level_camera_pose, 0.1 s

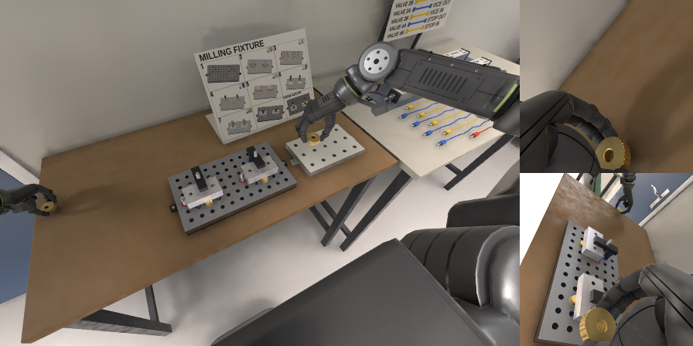R 134 386 411, 0 100 0, -100 0 -4, 28, tips 14 19 105, 19 60 105, 5 59 105, -9 36 47, -18 35 42. L -599 557 308, 0 100 0, 21 0 -98, 28, tips 13 -19 104, 20 -58 105, 5 -60 105, -8 -34 52, -17 -33 47. Base. Camera 583, 0 79 61, 100 0 0
R534596353500600500400500496028t500500500i500500500m500500500r500500500l500500500 L350639327500600500521500402028t500500500i500500500m500500500r500500500l500500500 B500500500

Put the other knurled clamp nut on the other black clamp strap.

R529598354500600500400500492013t500515496i499492498m501495498 L358631328500600500527500404013t500490498i500505499m500507498r500500499l500500499
